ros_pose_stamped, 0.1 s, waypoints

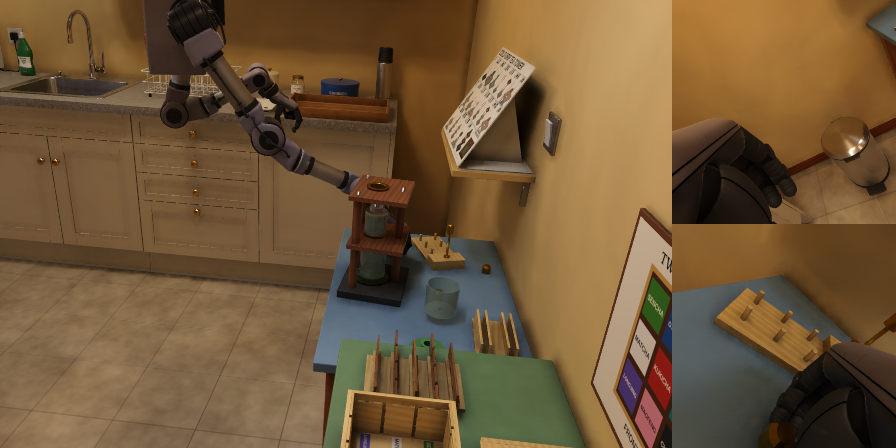R 605 -297 21, 0 0 -100, 100 -10 0, 18, tips 15 30 124, 22 64 125, 5 63 125, -11 40 62, -27 38 56. L 346 284 251, 2 5 -100, -100 2 -2, 31, tips 15 -24 125, 23 -70 125, 5 -69 125, -11 -40 66, -27 -37 59. Base. Camera 99 -1790 792, 19 89 -40, 98 -19 5
right_pose: {position: {x: 0.6054, y: -0.2965, z: 0.0212}, orientation: {x: 0.741, y: 0.672, z: -0.001, w: 0.002}}
right_gripper: {position: 0.0181}
right_thumb: {thumb_x: 0.0153, thumb_y: 0.0303, thumb_z: 0.1241}
right_index: {index_x: 0.0220, index_y: 0.0642, index_z: 0.1255}
right_middle: {middle_x: 0.0050, middle_y: 0.0625, middle_z: 0.1251}
right_ring: {ring_x: -0.0114, ring_y: 0.0403, ring_z: 0.0617}
right_little: {little_x: -0.0271, little_y: 0.0377, little_z: 0.0560}
left_pose: {position: {x: 0.3463, y: 0.2843, z: 0.2507}, orientation: {x: -0.700, y: 0.714, z: 0.010, w: 0.026}}
left_gripper: {position: 0.0306}
left_thumb: {thumb_x: 0.0150, thumb_y: -0.0239, thumb_z: 0.1247}
left_index: {index_x: 0.0225, index_y: -0.0697, index_z: 0.1254}
left_middle: {middle_x: 0.0050, middle_y: -0.0693, middle_z: 0.1248}
left_ring: {ring_x: -0.0113, ring_y: -0.0400, ring_z: 0.0658}
left_little: {little_x: -0.0270, little_y: -0.0374, little_z: 0.0591}
base: {forward: 0.0000, left: 0.0000, turn_left: 0.000}

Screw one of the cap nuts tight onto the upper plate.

right_pose: {position: {x: 0.6054, y: -0.2965, z: 0.0409}, orientation: {x: 0.740, y: 0.673, z: -0.002, w: 0.002}}
right_gripper: {position: 0.0036}
right_thumb: {thumb_x: 0.0171, thumb_y: 0.0461, thumb_z: 0.1191}
right_index: {index_x: 0.0210, index_y: 0.0563, index_z: 0.1225}
right_middle: {middle_x: 0.0050, middle_y: 0.0555, middle_z: 0.1221}
right_ring: {ring_x: -0.0114, ring_y: 0.0403, ring_z: 0.0587}
right_little: {little_x: -0.0271, little_y: 0.0377, little_z: 0.0535}
left_pose: {position: {x: 0.3464, y: 0.2838, z: 0.2506}, orientation: {x: -0.699, y: 0.714, z: 0.006, w: 0.027}}
left_gripper: {position: 0.0315}
left_thumb: {thumb_x: 0.0150, thumb_y: -0.0238, thumb_z: 0.1247}
left_index: {index_x: 0.0226, index_y: -0.0688, index_z: 0.1254}
left_ring: {ring_x: -0.0116, ring_y: -0.0406, ring_z: 0.0654}
left_little: {little_x: -0.0274, little_y: -0.0372, little_z: 0.0584}
base: {forward: 0.0000, left: 0.0004, turn_left: 0.000}
